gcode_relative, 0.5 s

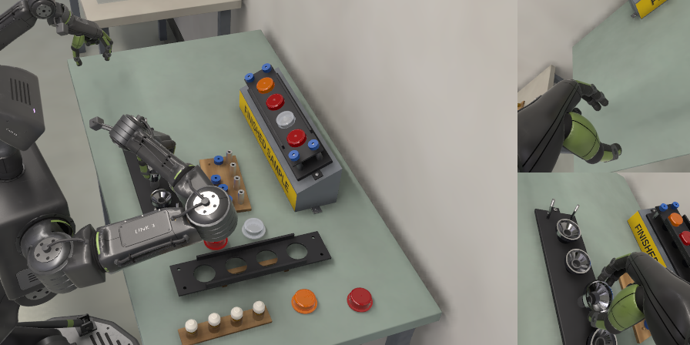R 357 42 81, 1 -1 -100, 83 56 0, 46, tips 14 16 124, 24 77 125, 7 76 125, -10 43 56, -22 42 51. L 370 474 133, 1 1 -100, -100 4 -1, 62, tips 15 -8 124, 24 -85 125, 7 -85 125, -10 -40 66, -21 -39 60. Base. Camera -95 -1113 1261, 40 60 -70, 86 -51 5

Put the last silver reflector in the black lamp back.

T1 G91 G1 X0.5 Y0.1 Z-29.0 A-0.2 B-0.1 C0.0 S30.9
T2 G91 G1 X0.0 Y0.0 Z0.0 A0.0 B0.0 C0.0 S62.3
